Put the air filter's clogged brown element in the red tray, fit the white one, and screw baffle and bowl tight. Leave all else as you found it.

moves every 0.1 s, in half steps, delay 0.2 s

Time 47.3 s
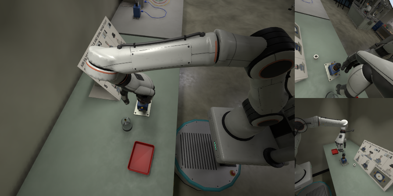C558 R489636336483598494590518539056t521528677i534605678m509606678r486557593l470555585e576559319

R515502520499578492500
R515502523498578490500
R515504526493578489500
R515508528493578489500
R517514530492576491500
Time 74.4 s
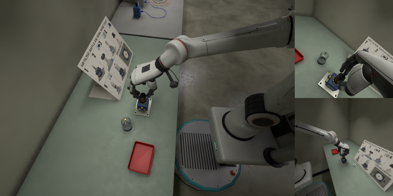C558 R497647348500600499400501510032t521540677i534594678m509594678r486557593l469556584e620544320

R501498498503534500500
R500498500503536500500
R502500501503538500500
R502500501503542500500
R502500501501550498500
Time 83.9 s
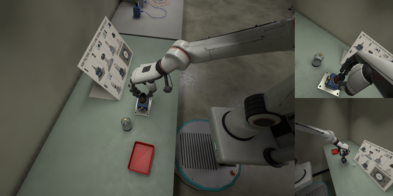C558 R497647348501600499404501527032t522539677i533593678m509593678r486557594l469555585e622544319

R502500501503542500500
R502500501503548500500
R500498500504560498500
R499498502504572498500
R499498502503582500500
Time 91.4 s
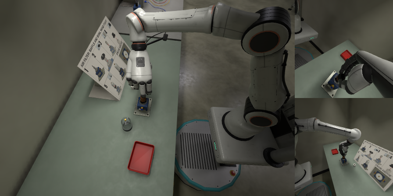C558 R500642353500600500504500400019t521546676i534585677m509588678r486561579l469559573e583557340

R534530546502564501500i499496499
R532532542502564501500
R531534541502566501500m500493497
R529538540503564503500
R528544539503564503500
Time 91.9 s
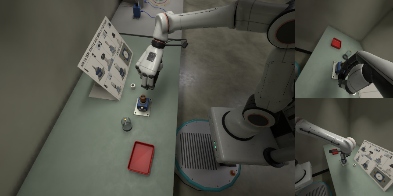C558 R509649367501600499448500415018t521547676i534586678m509588678r486561579l469559573e598550340

R526552537504564501500
R524566533504560501500
R521576525504552501500
R514572514504532501500
R506552505503512503500
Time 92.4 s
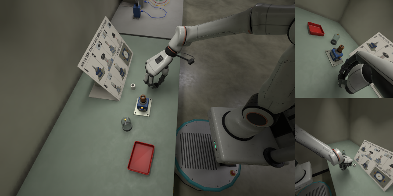C558 R517665378501600499407500464018t521547676i534585678m509588678r486561579l469559573e608547335

R503528500
hold
Rt501508498m500494498
R501502498t501509498
Rt501508498
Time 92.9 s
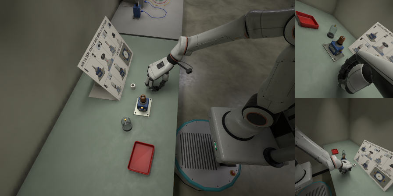C558 R518675380500600500404500473018t521547676i534585678m509587678r486561579l469559573e607547337

R501500498t500503499i500499500m500498499
R501498498t500499500i500501500m500501500
Rt500499500i500501500
R501498498t500498500i500502500m500502500
Rt500498500i500503500m500503500
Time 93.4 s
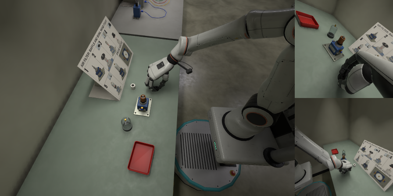C558 R518674380500600500404500473020t521546677i534586678m509588678r486561579l469559573e607547337

Rt500495500i500506500m500506500r500499501l500499501
Rt500492500i500508500m500508500r500498506l501497504
Rt500493500i500507500r500498505l501496505
R501496498t500499500i500501500m500500499r500498509l501498507
R501482498t500497500i500503500m500501500r500500505
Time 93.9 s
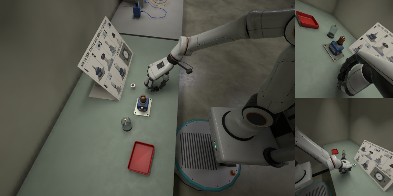C558 R518674380500600500404500473035t521539677i534594678m509596678r486559583l469557575e607547337

R501466498500502500500r500501505l501499504
R498450496494522498500m500502500r500500503l501500502
R496442489485546496500l501500503
R495446481481558498500r500499502
R495456478482560500500r500499502
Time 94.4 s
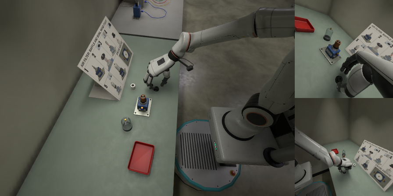C558 R517666379500600496401500485042t521535677i534598678m509598678r486559591l470555583e610546333

R495468478482560503500
R495474478483558504500
R496478476485552506500
R497482479488550505500
R498486483489544507500
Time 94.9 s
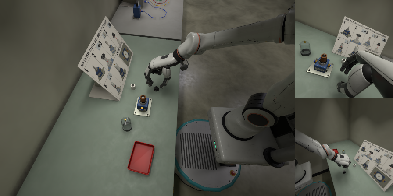C558 R516657373493598481406500535042t521535677i534598678m509598678r486557593l470555584e622544321

R500488484492536506500
R501492486493530505500
R499494489493528505500
R498494490495526503500
R499494489495524503500
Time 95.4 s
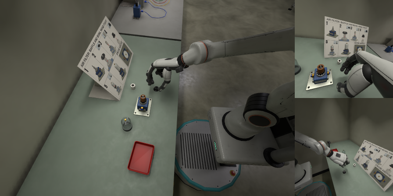C558 R514653367477595477429500570042t521535677i534598678m509598678r486557593l470555584e632544314

R500494490496522505500
R499494492496520505500
R498494490496520505500
R500496490496522505500
R500496490498522506500
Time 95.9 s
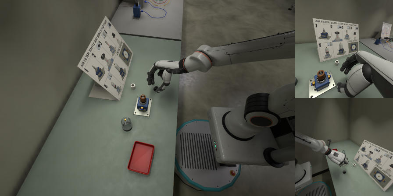C558 R513651365468592479445500584042t521535677i534598678m509598678r486557593l470555584e637544313

R498494490498522506500
R498494490498524506500
R499494489496524507500
R497494485498530509500
R497494482497536510500
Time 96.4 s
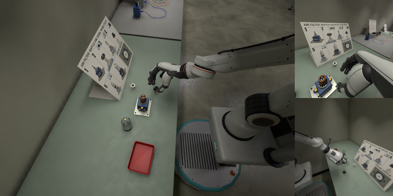C558 R512650362459590483462500593042t521535677i534598678m509598678r486557593l470555584e641545313

R495492475499544514500
R493492468499554517500
R488490461500560518500
R486490457502562520500
R481494453505564519500
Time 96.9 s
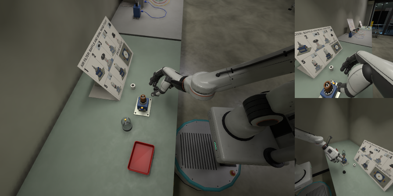C558 R510646356443582504506499600042t521535677i534598678m509598678r486557593l470555584e639545318

R478496448506564518500
R473506451507558516500
R468518460508548512500
R470532480505534507500
R473542504
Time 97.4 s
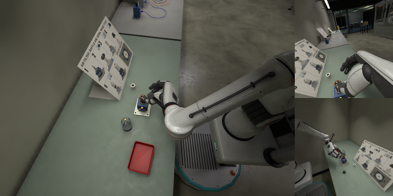C558 R505644346442571540556500583042t521535677i534598678m509598678r486557593l470555584e609545314

R482542519
R488530518497498500500
R494518511
hold
hold
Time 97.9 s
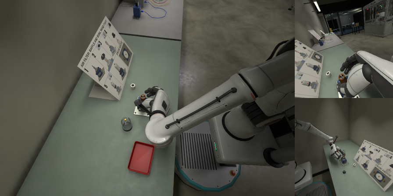C558 R498653346447568550568500573042t521535677i534598678m509598678r486557593l470555584e592551309

hold
R500498497500498500500t500506500i500495500m500495500
R498496496500496500500t500511500i500490500m500489500
R500496497500496500500t500512500i500489500m500488500
R502498501500496500500t500501500i499500500m500499500
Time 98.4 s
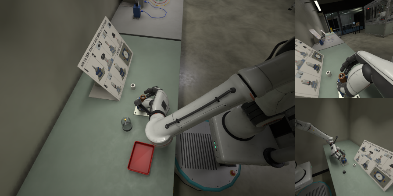C558 R498654346446568549567500574036t521538677i534596678m509595678r486557593l470555584e591551309

R503498503500496500500t501505498i499499499m500498498r500500498l500501499
R503498503500494500500t501512496i499496498m499495497r500500496l501500496
Rt502518495i499491498m499491497r500500496l501501496
R503496503500496500500i499491498r500500496l501501496
R502480501r500500496l501501496
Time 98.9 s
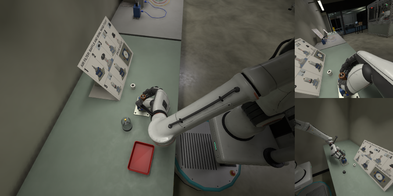C558 R498654346444568547564500577022t522546676i533590677m509589677r486558591l470556583e593550310

R502462501t501515496r500501496
R502450501r500501496l500501497
R501446498r499501496l500501497
R499456479498496499500
R500474453497488497500r499501497l500501497
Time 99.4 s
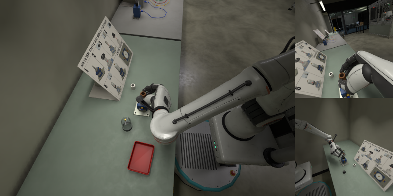C558 R498645346443568546563500578021t522546676i533589677m508588677r486558584l470557576e598548311

R501496426495476493500
R500514406493466489500
R499522398491456485500r500502498l500501499
R499528398491450482500
R499530398492446478500
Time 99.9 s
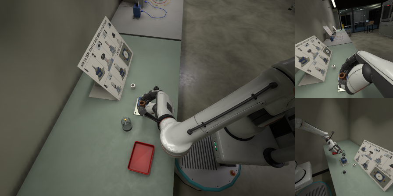C558 R497643327440574531546499589021t522546676i533589677m508588677r486559581l469559573e605546310

R496532398493442476500
R495534400495444478500
R495536400497446479500
R494536397498452483500
R496536401499460486500
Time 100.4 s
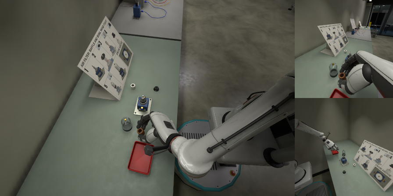C558 R496652298449586500498499600021t522546676i533589677m508588677r486560579l469559572e609545309

R498530418499472489500
R497522443499484494500
R499510470498492499500
hold
Rt500515495
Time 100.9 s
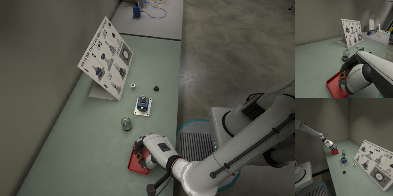C558 R495660276459591489472499596021t522546676i533589677m508588677r486560579l469559572e604547303

R502498504498498499500
hold
hold
hold
hold
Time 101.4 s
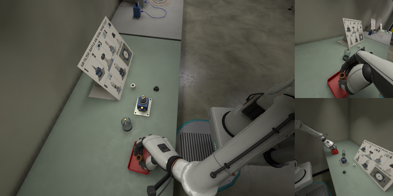C558 R495661275460591488470500595021t521546676i533589677m508588677r486560579l469559572e604547303

R500498503
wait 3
R500512500
R498526496
R500536497
R500538500
R500532503
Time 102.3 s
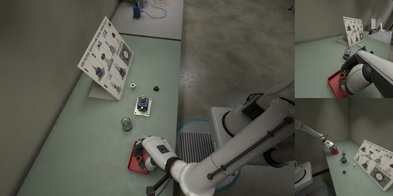C558 R495665274460591488470500595021t521546676i533589677m508588677r486560579l469559572e603548302

R502522504
R503510503
hold
hold
hold
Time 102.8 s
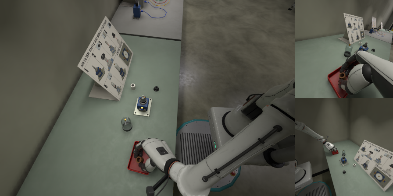C558 R495671274460591488470500595020t521546676i533589677m508588677r486560579l469559572e599550299

R500500503t500507498i499496499m500496499
R500498503t500499500i500500501m500499500
Ri500501500m500501500
Rt500499500i500502500m500502500
Rt500499500i500503500m500503500
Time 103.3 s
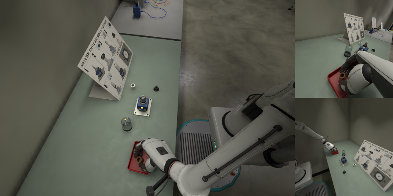C558 R495671274460591488470500595023t521545676i533589678m509589678r486560579l469559572e599550299

Rt500498500i500503500m500503500
Ri500501500
R502488501t500497500i500501500m500502500r500497504l500499502
R502472501t500497501r500497509l501497507
R502458501i500501500r500497509l501498505
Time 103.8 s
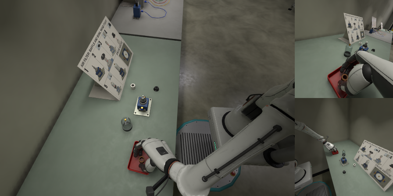C558 R495671274460591488470500595028t521543676i533592678m509593678r486560580l469559572e599550299

R502450501r500499504l501498508
R503450518497500500500t501499500r500500503l501499506
R503452544494498501500r500500503l501499505
R503458575490496500500r500500503
R500460601487496500500r500500503
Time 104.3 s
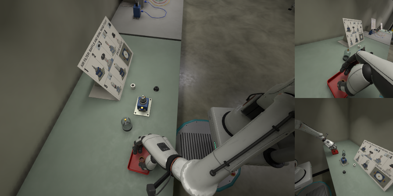C558 R495659276460590486470501595033t521539677i533593678m509594678r486557590l470556583e605547304

R500464614486494501500
R496468618483494502500
R493474619485494503500
R490478619486492504500
R488480615488492505500
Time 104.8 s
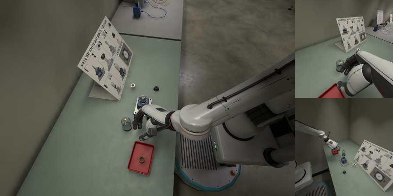C558 R494650304460587471464514592033t521539677i533593678m509594678r486557593l470555584e622544318

R486484611491494505500i501501500
R487486604495494506500
R488490596496494507500
R488492586499496507500
R489496579499496507500
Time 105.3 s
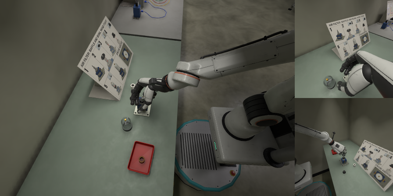C558 R491645333459582459455521587033t521539676i534594678m509594678r486557593l470555584e628544318

R490496572501496508500
R491500570504496508500
R492500566504496508500
R495502563504498508500
R496504561504498508500
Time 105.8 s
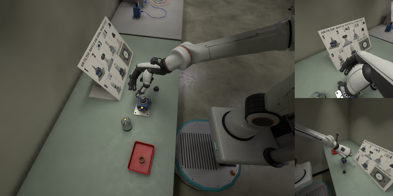C558 R488644354456579457449518584034t521539676i534594678m509594678r486557593l470555584e622544320

R497506560504496508500
R498508558505496509500
R503512559505496509500
R504516561505498509500
R506522562507498511500
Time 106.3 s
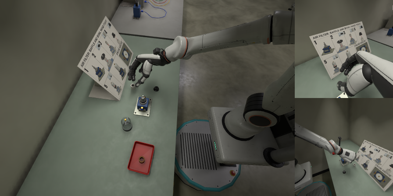C558 R487645370452577457445511582034t521539677i534594678m509594678r486557593l470555584e616544324

R508534556505496509500
R510546550505498509500
R505556532505498509500
R495562509505498507500
R491550495505500504500
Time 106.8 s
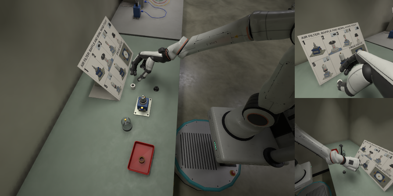C558 R488655386448575459441503581034t521539676i534594678m509594678r486557593l470555584e608546333

R495526491
R498508493
hold
hold
hold
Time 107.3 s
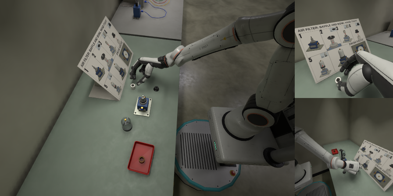C558 R487664386446575460441500580034t521539676i534594678m509594678r486557593l470555584e601549339

hold
hold
R501498496
hold
R503498497
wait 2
R495512493t500497500i500503500m500504500
